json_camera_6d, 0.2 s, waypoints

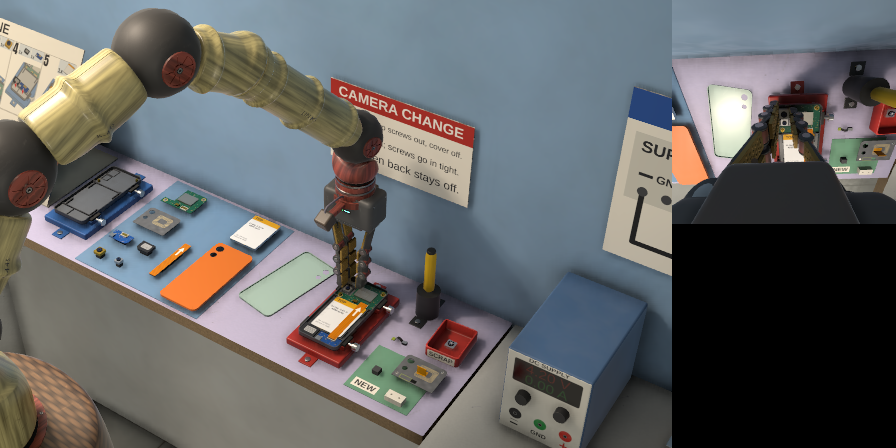R 30 83 1871, 0 78 63, 83 35 -43, 16. Camera 1280, 0 -78 -62
{"arm": {"position": [0.030, 0.083, 1.871], "rotation": [0.558, -0.519, 0.647, 0.830, 0.350, -0.435], "gripper": 0.016}}

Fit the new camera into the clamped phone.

{"arm": {"position": [0.030, 0.083, 1.872], "rotation": [0.559, -0.515, 0.650, 0.829, 0.344, -0.440], "gripper": 0.031}}
